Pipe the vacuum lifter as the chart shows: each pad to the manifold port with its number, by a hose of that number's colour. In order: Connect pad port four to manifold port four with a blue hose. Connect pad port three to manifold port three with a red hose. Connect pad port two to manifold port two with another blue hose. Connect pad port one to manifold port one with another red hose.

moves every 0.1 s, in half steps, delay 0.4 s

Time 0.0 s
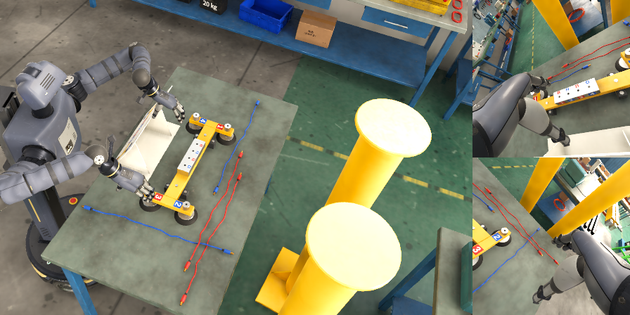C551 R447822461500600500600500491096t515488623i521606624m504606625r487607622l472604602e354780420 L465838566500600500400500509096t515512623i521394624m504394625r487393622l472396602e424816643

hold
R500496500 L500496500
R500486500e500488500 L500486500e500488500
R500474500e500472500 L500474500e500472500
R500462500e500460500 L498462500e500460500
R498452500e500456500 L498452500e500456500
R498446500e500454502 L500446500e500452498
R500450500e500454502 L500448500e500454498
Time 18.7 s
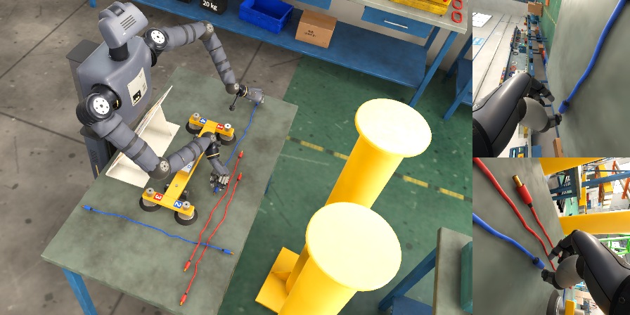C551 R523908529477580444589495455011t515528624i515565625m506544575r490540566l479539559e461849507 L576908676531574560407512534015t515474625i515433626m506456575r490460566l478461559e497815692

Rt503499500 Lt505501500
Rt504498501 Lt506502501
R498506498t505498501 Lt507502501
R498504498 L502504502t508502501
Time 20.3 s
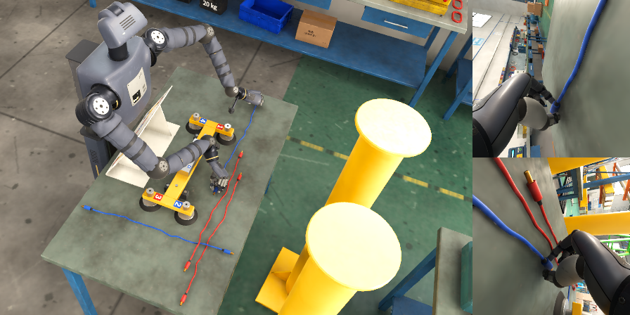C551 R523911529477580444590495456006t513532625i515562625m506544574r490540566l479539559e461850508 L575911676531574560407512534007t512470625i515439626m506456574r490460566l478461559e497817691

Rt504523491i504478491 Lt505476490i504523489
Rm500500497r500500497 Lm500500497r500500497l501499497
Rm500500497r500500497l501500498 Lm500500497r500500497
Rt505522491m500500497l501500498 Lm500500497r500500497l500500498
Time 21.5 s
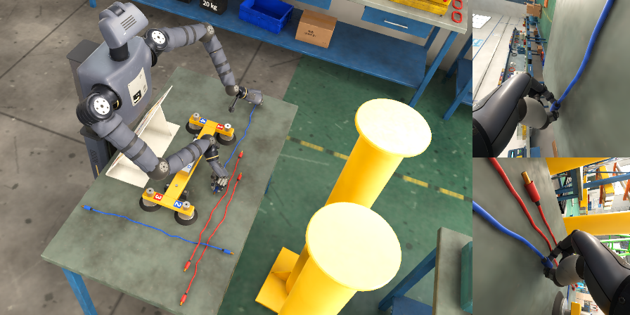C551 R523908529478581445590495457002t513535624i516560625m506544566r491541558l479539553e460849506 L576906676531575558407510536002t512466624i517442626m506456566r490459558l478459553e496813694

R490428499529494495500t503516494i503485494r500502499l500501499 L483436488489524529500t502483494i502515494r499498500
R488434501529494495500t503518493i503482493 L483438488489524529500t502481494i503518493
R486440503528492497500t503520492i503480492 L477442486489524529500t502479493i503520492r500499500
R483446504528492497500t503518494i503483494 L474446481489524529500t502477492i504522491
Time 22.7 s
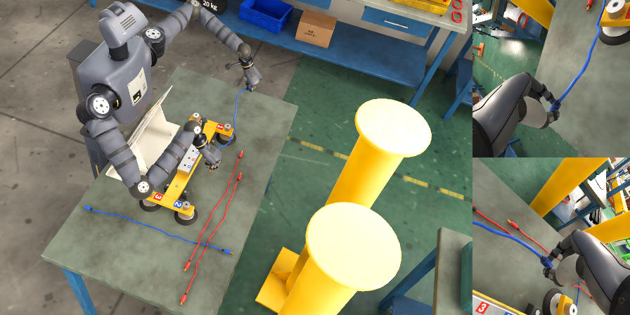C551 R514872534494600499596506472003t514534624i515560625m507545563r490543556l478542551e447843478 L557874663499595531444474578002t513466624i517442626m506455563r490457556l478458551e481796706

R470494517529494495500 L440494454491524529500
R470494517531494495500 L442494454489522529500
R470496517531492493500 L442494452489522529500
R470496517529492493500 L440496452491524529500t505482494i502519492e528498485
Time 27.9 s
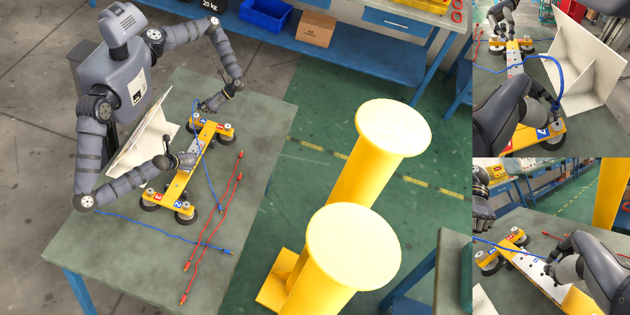C551 R491871543500573569600496504004t515533624i516561626m507543572r490541562l479539557e404841460 L498871620436570530537495593004t513467624i516441626m506455563r490457556l478458551e504803688

R536500463465490487500r500499501
R536500463465490487500t500501500
R538500463465490487500r500499501
R536500465465490489500
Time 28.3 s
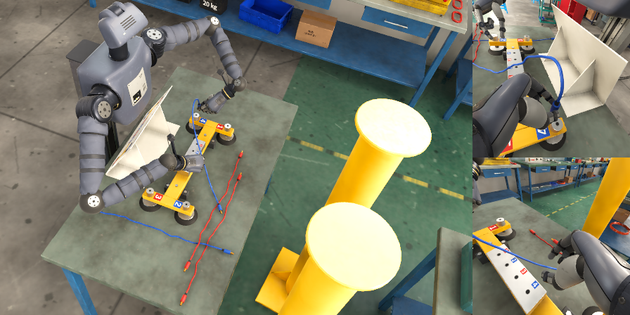C551 R498872536503586551599490513013t515527624i515567626m507543574r490541564l479539559e409839459 L498871620436570530537495593004t513467624i516441626m506455563r490457556l478458551e504803688

R534502463465490489500
R536502463465488487500
R536502465465488487500
R536502465465490487500
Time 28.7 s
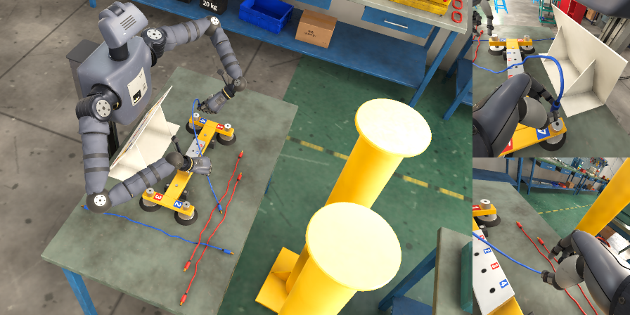C551 R507872526509596525596485525013t515528624i515567626m507543574r490540566l479539560e418837458 L498871620436570530537495593004t513467624i516441626m506455563r490457556l478458551e504803688

R534512463465490487500
R534526463465490487500
R534554465469490487500
R529580469473492489500
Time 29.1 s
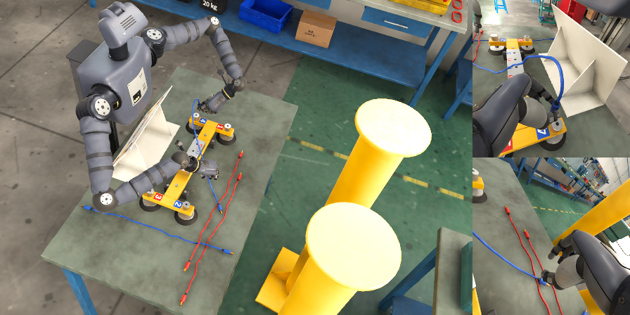C551 R516873517517598500591484537012t515528624i515567626m507543574r490540566l479539560e423835459 L498871620436570530537495593004t513467624i516441626m506455563r490457556l478458551e504803688

R522596476481494492500
R516596483486496495500e500532522
R507578491490498495500e500524518
R505552494494498497500e499518514 Lt500490497i501512496
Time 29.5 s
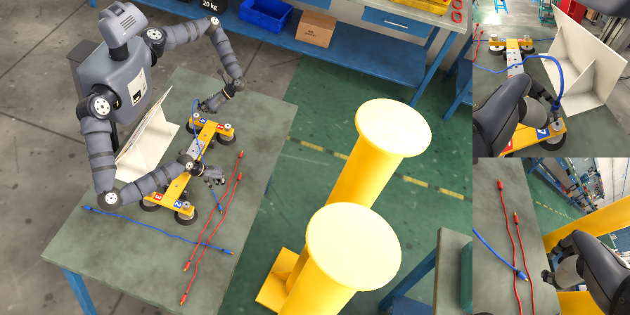C551 R523881509527594478587486548012t515528624i515567626m507543574r490540566l479539560e425838461 L498871620436570530537495593004t513467624i516441626m506455563r490457556l478458551e504803688

R502526496
hold
hold
hold
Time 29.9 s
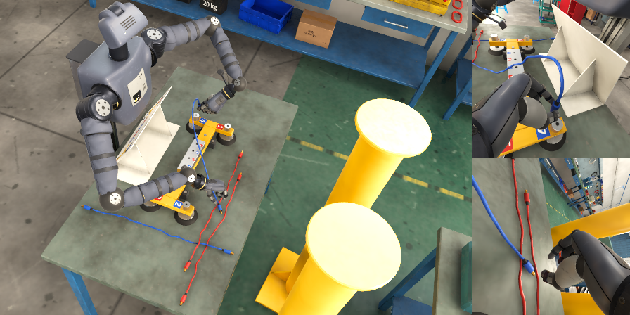C551 R527897505531590470585488551012t515528624i515567626m507543574r490540566l479539560e425843464 L498871620436570530537495593004t513467624i516441626m506455563r490457556l478458551e504803688

hold
hold
hold
hold
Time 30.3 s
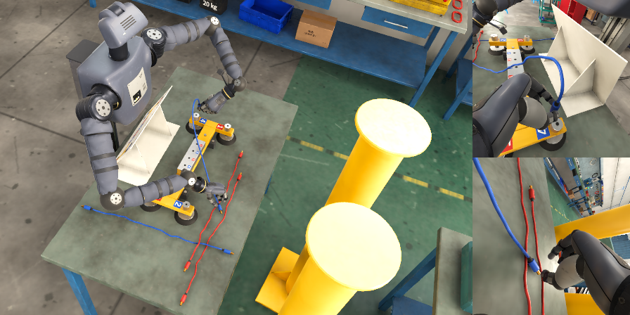C551 R527901505531590470585488552012t515528624i515567626m507543574r490540566l479539560e425844466 L498871620436570530537495593004t512467624i516442626m507455563r490457556l478458551e504803688

hold
hold
hold
hold
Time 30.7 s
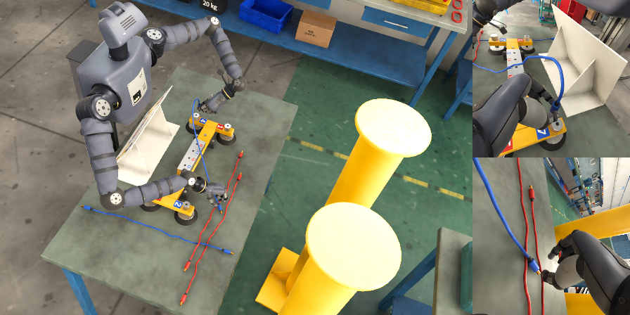C551 R527901505531590470585488552012t515528624i515567626m507543574r490540566l479539560e425844466 L498871620435570530537495593004t512467624i516442626m507455563r490457556l478458551e504803688

hold
hold
hold
hold
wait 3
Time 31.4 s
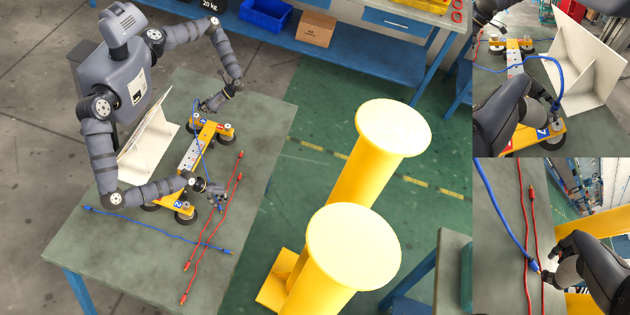C551 R527901505531590470585488552012t515528624i515567626m507543574r490540566l479539560e425844466 L498871620435570530537495593004t512467624i516442626m507455563r490457556l478458551e504803688

hold
hold
hold
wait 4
Lt502490497i502511496
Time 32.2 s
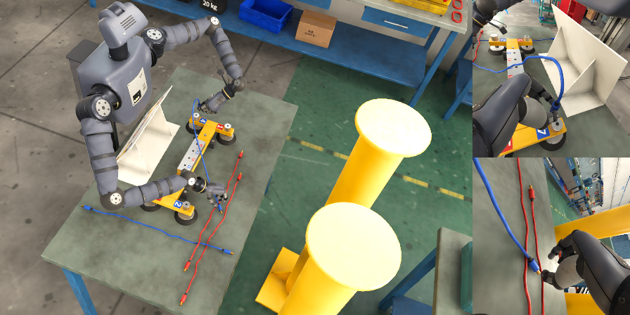C551 R527901505531590470585488552012t515528624i515567626m507543574r490540566l479539560e425844466 L498871620435570530537495593004t512467624i516442626m507455563r490457556l478458551e504803688

hold
hold
hold
hold
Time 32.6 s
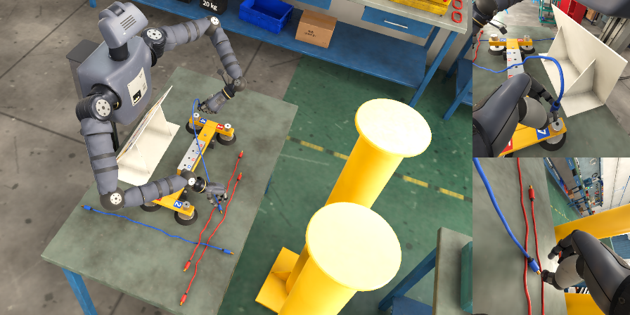C551 R527901505531590470585488552012t515528624i515567626m507543574r490540566l479539560e425844466 L498871620435570530537495593004t512467624i516442626m507455563r490457556l478458551e504803688

hold
hold
hold
hold
hold
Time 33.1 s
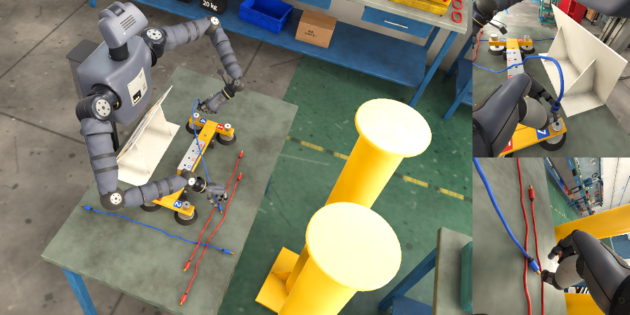C551 R527901505531590470585488552012t515528624i515567626m507543574r490540566l479539560e425844466 L498871620435570530537495593004t512468624i516442625m507455563r490457556l478458551e504803688

hold
hold
hold
hold
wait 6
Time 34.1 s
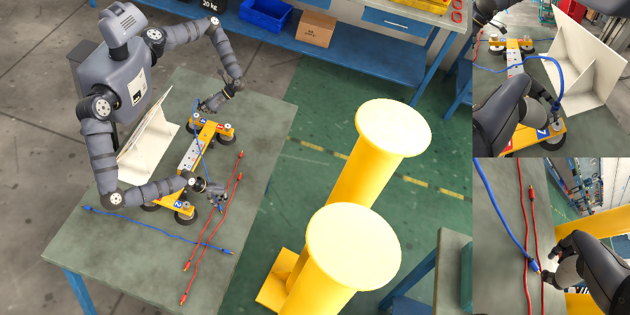C551 R527901505531590470585488552012t515528624i515567626m507543574r490540566l479539560e425844466 L498871620435570530537495593004t512468624i516442625m507455563r490457556l478458551e504803688

hold
hold
hold
hold
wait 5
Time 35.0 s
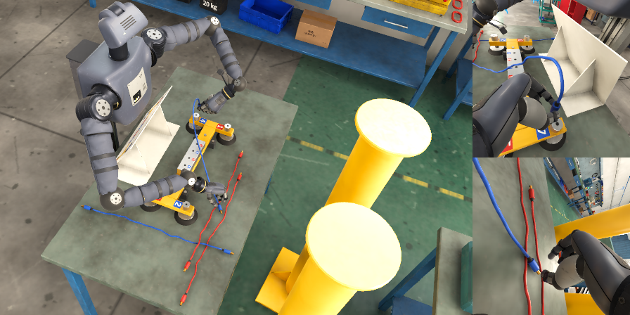C551 R527901505531590470585488552012t515528624i515567626m507543574r490540566l479539560e425844466 L498871620435570530537495593004t512468624i516442625m507455563r490457556l478458551e504803688

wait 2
R502518502
R506534505
R504540504
R502534502
R500528500
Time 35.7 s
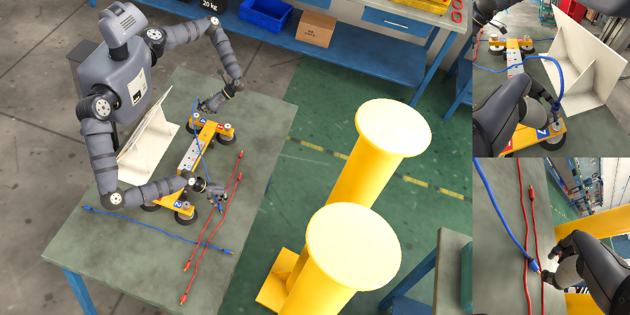C551 R527901505531590470585488552012t515528624i515567626m507543574r490540566l479539560e425844466 L498871620436570530537495593004t512468624i516442625m507455563r490457556l478458551e504803688

R500524500
R500514500
R498510500500500500500
Rt503499501
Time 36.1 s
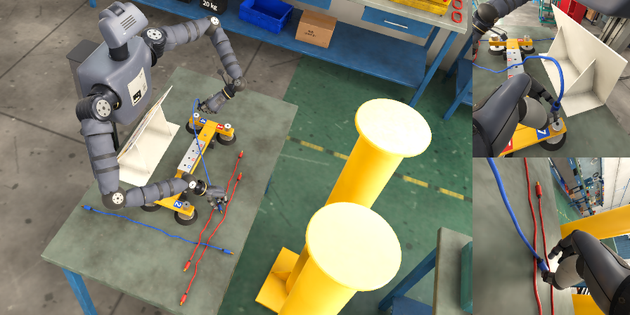C551 R528909505531590470585488552012t515528624i515567626m507543574r490540566l479539560e425848469 L498871620435570530537495593004t512468624i516442625m507455563r490457556l478458551e504803688

hold
Rt505499501
hold
R500506498t506499501
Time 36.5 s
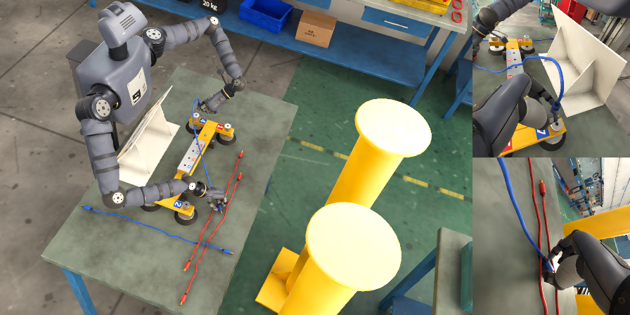C551 R528910506532590470585488552012t512528624i515567626m507543574r490540566l479539560e425848470 L498870620436571530537495593004t512468624i516442625m507455563r490457556l478458551e504803688

R500502498t504504500i500496500
Rt502505500
Ri500495500 Lt502488497
Rt501505500i500495500
Rt502505500i501495500 L500500500
Rt502503500
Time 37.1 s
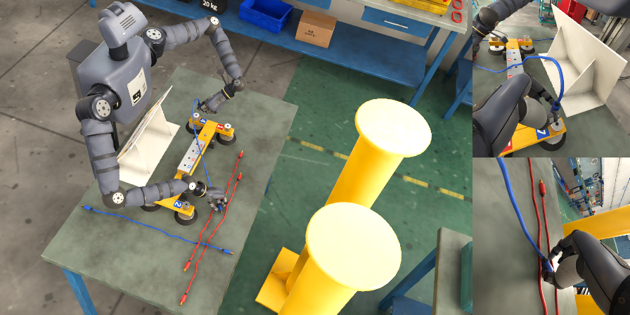C551 R528910506531590469585488552010t514529625i515565626m507543574r490540566l479539560e425848470 L498871620436570530537495593004t512468624i516442625m507455563r490457556l478458551e504803688

Rt502508497i501491497m500500499r500500499l500500499
Rt503517494i502483493m500500497r500500497l500500497
Rt504523491i504478490l501500497
Ri504479491m500500497r500500497l501501497
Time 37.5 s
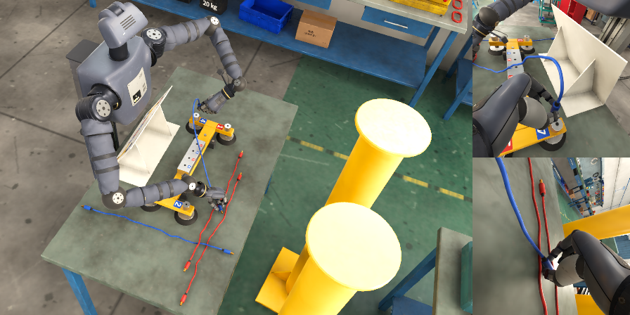C551 R528910506531590470585488552005t513533625i516561626m507543574r490540566l479539560e425848470 L498871620436571530537495593004t513468624i516442625m507455563r490457556l478458551e504803688

Rt504523491m500500497r500500497l501501497
Rt505520493i501482493m500500497
Rt506522491i501479491m500500497r500500497l500500498
Rt505516495i500486495m500500497l500500498
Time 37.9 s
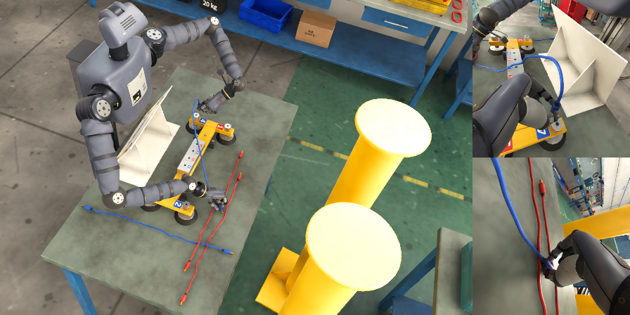C551 R528910506531590470585488552002t513534624i516558625m507543571r491540563l479539557e425848470 L498871620436570530537495593004t513468624i516442625m507455563r490457556l478458551e504803688

Rt506515495m500500497r499501497l500500498
Rt505511497i501490497m500500497l500501498
hold
Rt505510497i502491497m500501498r500501499l500501499
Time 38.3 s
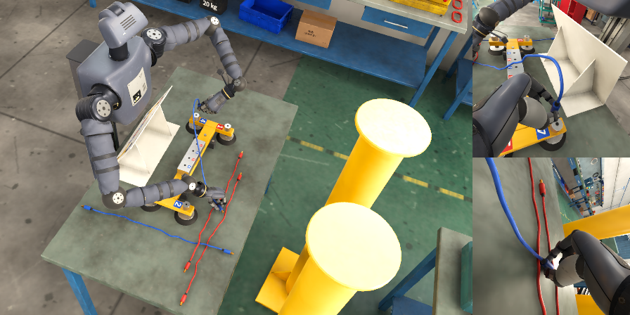C551 R528910506531590470585488552002t512534624i517558625m507544568r491540560l479540554e425848470 L498871620435570530537495593004t513468624i516442625m507455563r490457556l478458551e504803688

Rt505513496i502488496l500501499
Rt505512497i502489497r500501499
Rt505514496i502487496r500501499
Rt505516495i502485495r500502499
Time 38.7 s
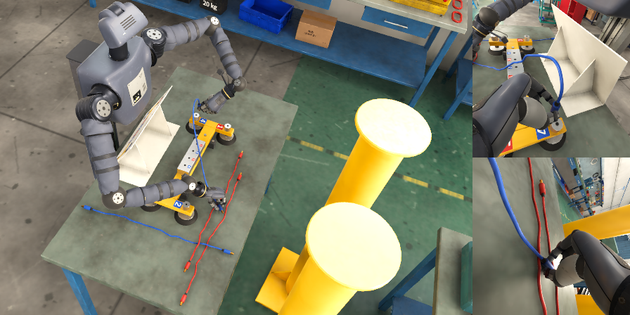C551 R528910506531590470585488552003t513534624i516559625m507544564r490541557l479541552e425848470 L498871620436570530537495593004t513468624i516442625m507455563r490457556l478458551e504803688

Rt505519493i502483493
Rt505521492i503481492
Rt506523491i504479491
hold
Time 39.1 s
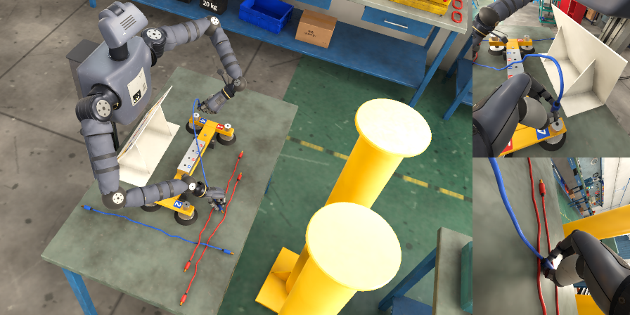C551 R528910506531590470585488552003t513534624i516559626m507545563r490542556l478542551e425848470 L498871620436570530537495593004t513468624i516442625m507455563r490457556l478458551e504803688

hold
hold
hold
hold
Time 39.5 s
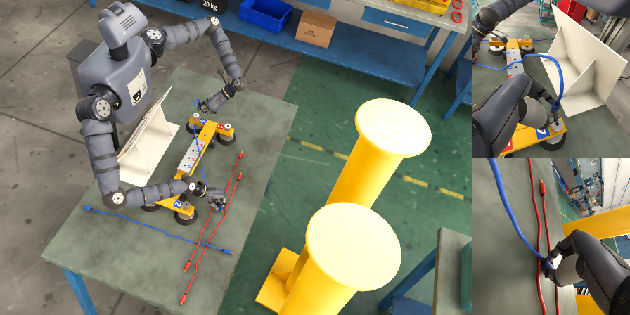C551 R528910506531590470585488552002t514535624i518559626m507545563r490543556l478542551e425848470 L498871620436570530537495593004t513468624i516442625m507455563r490457556l478458551e504803688

hold
hold
hold
hold
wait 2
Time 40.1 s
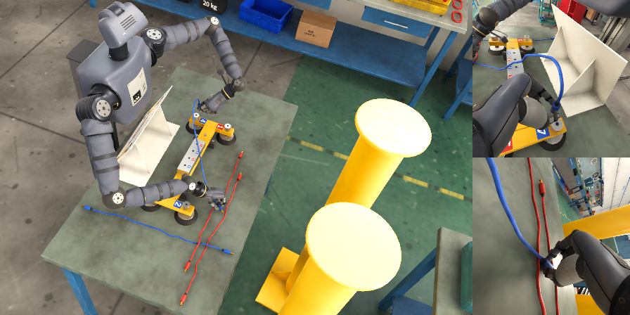C551 R528910506531590470585488552002t514535624i518559626m507545563r490543556l478542551e425848470 L498871620436570530537495593004t513468624i516442625m507455563r490457556l478458551e504803688

Rt507522492
hold
R500490500502500500500
R498466500504500502500 L500502500
R498438502511500507500t506517494i500484494 L498504502
R493416505521500512500t504510497i498491497 L498506504500502502500
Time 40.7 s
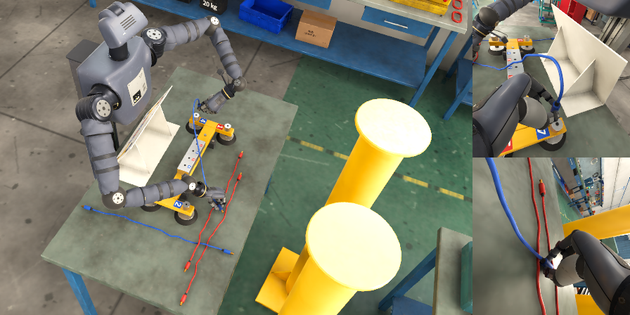C551 R528910506531590470585488552002t514535624i518559626m507545563r490543556l478542551e425848470 L498871620436570530537495593004t513468624i516442625m507455563r490457556l478458551e504803688

R489408507529502515500t504511496i500490496 L498506504
R487408509532502519500t501512496i501490496 L498506502
R487414511534502519500t501514495i502487495 L498506502
R484422517534500519500t500516495i502485495 L498508504498502502500
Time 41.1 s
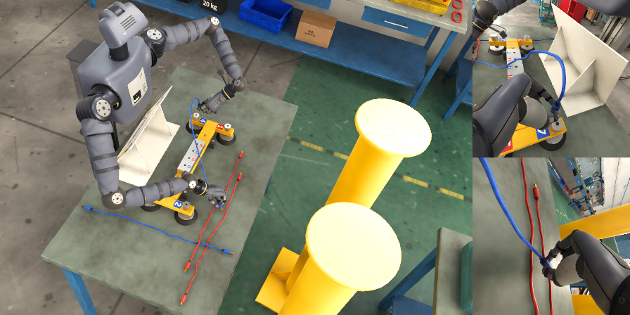C551 R527904506529592473585488551002t516534624i518559626m507545563r490543556l478542551e426845466 L498871620435570530537495593004t513468624i516442625m507455563r490457556l478458551e504803688

R478434522534500519500t501518494i503483494e500462480 L497510506
R475446526532502519500t501520493i503481493 L496508504
R473458530532502519500t502522491i504479491 L496508504500500502500
R468468537532502519500t502520493i503481493 L495510506500502502500
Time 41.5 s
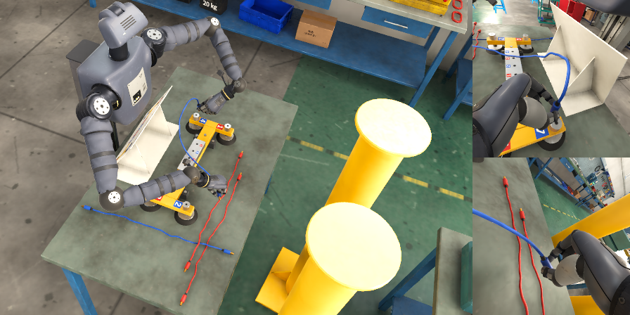C551 R524883509516599498588487547003t518534624i516559625m507545563r490543556l478542551e427831458 L498873621435570530538495592004t513468624i516442625m507455563r490457556l478458551e504804687

R464478541532502517500t502513496i502488496 L497512506500502502500
R461488544534502517500t502510497i501491497 L497512506
R461492544534500519500 L497510506500502502500
R460494544532500519500 L497510506498502502500
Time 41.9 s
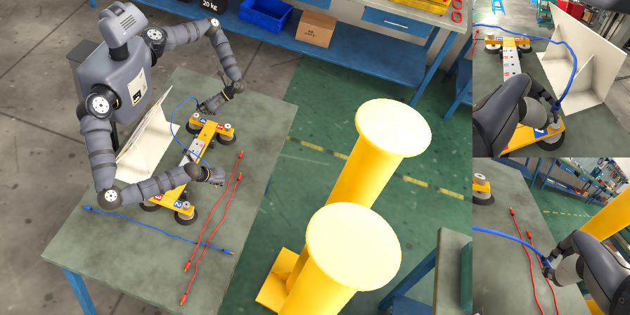C551 R518872516502598521590489543002t516535624i516559625m507545563r490543556l478542551e426828456 L497875622434569530539497592004t513468624i516442625m507455563r490457556l478458551e504805687

R459494546532502519500t501510497 L496510504
R459494548532502517500 L496510504500500502500
R459494548532502517500 L498510504500502502500
R459494548532502519500 L498508504
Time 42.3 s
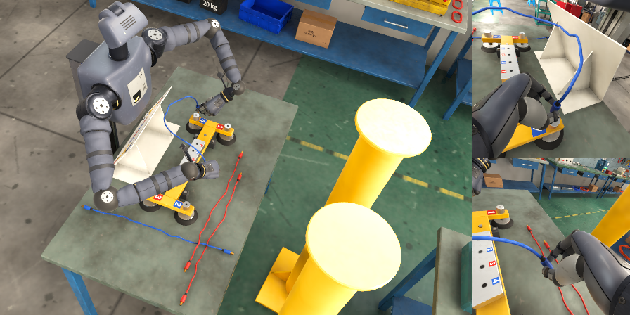C551 R509869527490589545591491540003t516534624i516560625m507545563r490543556l478542551e422830456 L496877623434568531540498591004t513468624i516442625m507455563r490457556l478458551e504806687

R459494546532500519500 L498506504
R461496546534500517500 L498506504500500502500
R460504540532502517500 L498508504
R461524526528502517500 L498506504500502502500
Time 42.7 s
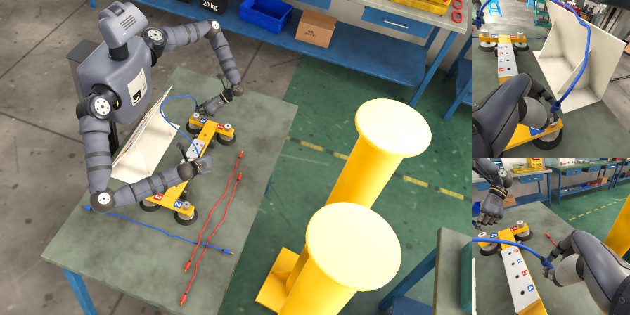C551 R500867538480574564593494536003t515534624i516559625m507545563r490543556l478542551e418834457 L496879624433568531541499591004t512468624i516442625m507455563r490457556l478458551e504807686

R467540505523500512500e469526513 L498504502
R479552484515500508500e473522511 L498504500
R489554473508500505500 L500504500
R493546473506500505500 L500502502
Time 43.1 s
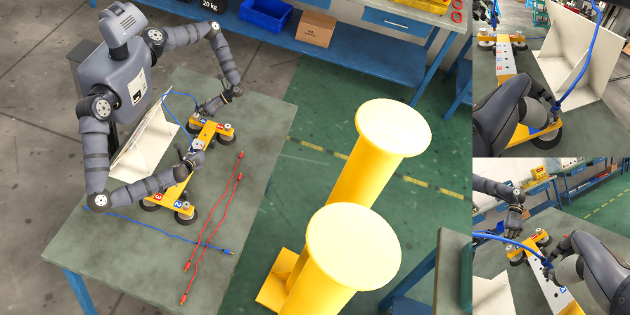C551 R492866547472556578594497535003t515534624i516559625m507545563r490543556l478542551e414838459 L495881625433567531541499591004t512468624i516442625m507455563r490457556l478458551e504808686

R494532481t501510497 L500502502
R497516492
hold
Ri502490497
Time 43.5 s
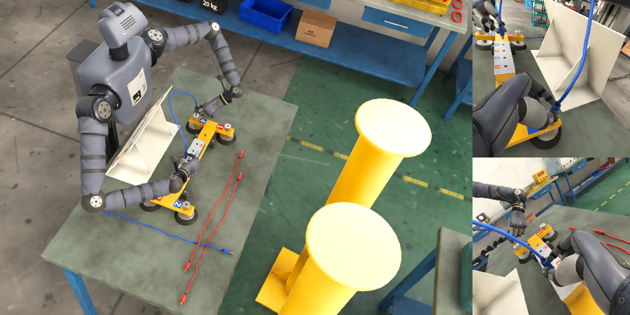C551 R487877544469543585594500534003t515534624i516559625m507545563r490543556l478542551e408844462 L495882625433567531542500591004t512468624i516442625m507455563r490457556l478458551e504809686

hold
hold
hold
hold
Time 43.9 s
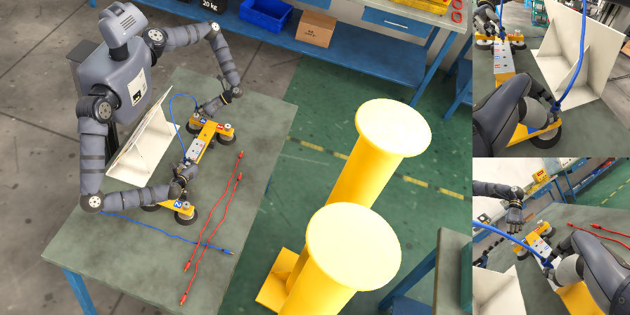C551 R486880543469542585594500534003t514534624i516559625m507545563r490543556l478542551e407845463 L495882626433567531542500591004t512468624i516442625m507455563r490457556l478458551e504809686

hold
hold
hold
R502500500 L500502500
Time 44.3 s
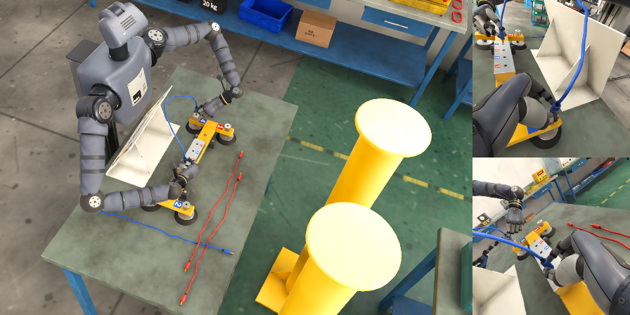C551 R486880543469542585594500534003t514534624i516559626m507545563r490543556l478542551e407845463 L495882625433567531542500591004t512468624i516442625m507455563r490457556l478458551e504809686

R504502500 L500504500
R502506502 L500506500
R500508502 L500508500
R500510500 L500510500
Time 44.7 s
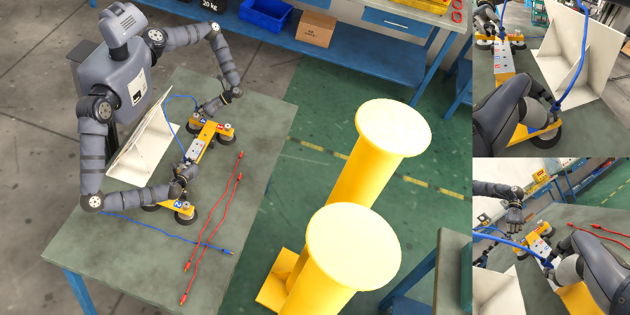C551 R486880543469542585594500534003t514534624i516559626m507545563r490543556l478542551e407845463 L495882625433567531542500591004t512468624i516442625m507455563r490457556l478458551e504809686

R500510500 L498510500
R500510500 L498510500
R500508500 L500508500
R500504500 Lt501487496
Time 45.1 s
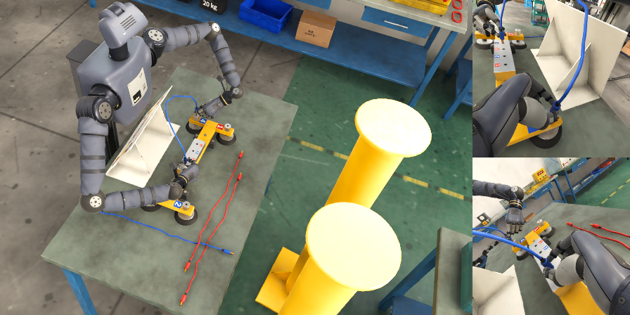C551 R487881543469542585594500534003t514534624i516559626m507545563r490543556l478542551e407846464 L495883625433567531542500591004t512468624i516442625m507455563r490457556l478458551e505809685

R500500500t502512496i501488496 L502500500t501485495i502513495
Rt502515495i501485495 Lt501483494i502515494
Rt502517494i502483493 Lt502481493i503517493
Rt502514495i502486495 Lt503483495i503515495
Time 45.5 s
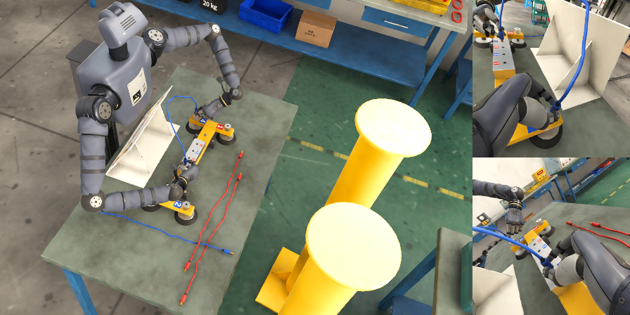C551 R487882543469542585594500534003t515534624i517559626m507545563r490543556l478542551e408847464 L495885625433567532542500591004t513468624i516443625m507455563r490457556l478458551e505810685

Rt503517494i503484494 Lt503481494i503517493
Rt503519493i503482493 Lt502488497i501511496
Rt503518494i503483494 Lt502489497i501509497
Rt502513496i502487496 Lt502487496i501510496
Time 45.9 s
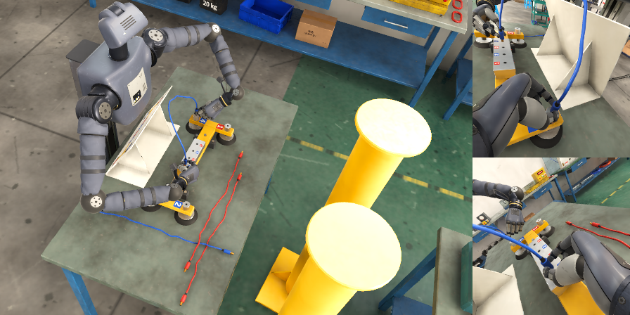C551 R487882543469542585594500534002t514534624i516559625m507545563r490543556l478542551e408846464 L495885625433567531542500591003t512467624i517443625m507455563r490457556l478458551e505810685

R498502500t502516495i502485495 L500502500t502488497i501509497
R498506498t503518494i503483493 L500506500
R498510498t503520493i504480492 L500510498t502488496i501511496
R498512498t503522492i504478491 L500512498t502485495i502513495
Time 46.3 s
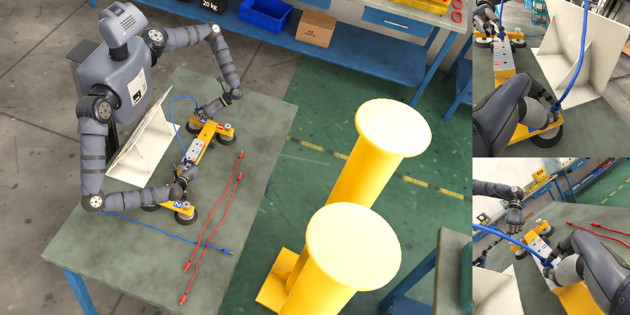C551 R487882543469542585594500534002t514534624i516559625m507545563r490543556l478542551e408846464 L495885625433567531542500591004t512468624i517443625m507455563r490457556l478458551e505810685

R498512500 L500512500t501483494i502515494
Lt501481493i502517493
Lt501479492i502519492
Lt502477492i504521491
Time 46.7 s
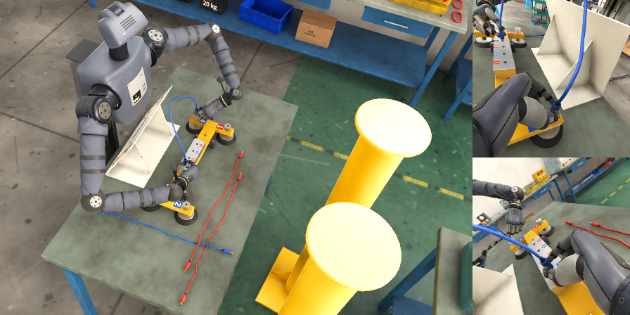C551 R487883542469542585594500534002t515534624i517559625m507545563r490543556l478542551e407847464 L495885625433567531542500591003t514467624i517442625m507455563r490457556l478458551e505810685

hold
hold
R502502502492500497500 L498502502498500496500
R500500502484500494500t502517494i499483493 L498502502495500493500t501482494i503517494
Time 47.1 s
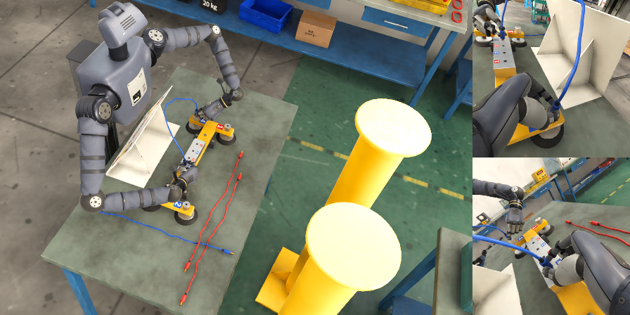C551 R486884542469542585594500534002t515535624i519558626m507545563r490543556l478542551e407847464 L495886625433567531542500591003t513467624i516443625m507455563r490457556l478458551e505811684

R500498504477500492500t502514496i499487495 L498500502493500489500t501485495i503513495
R499498506469500489500t502511496i500489496 L498500504493500485500t500487496i502511496e490484515
R497496506465500489500t502510497i501491497 L498498504492500481500t500489497i501510497
R495496506465500489500t501509497i501493497 L496496504490500479500t500491497i500509497
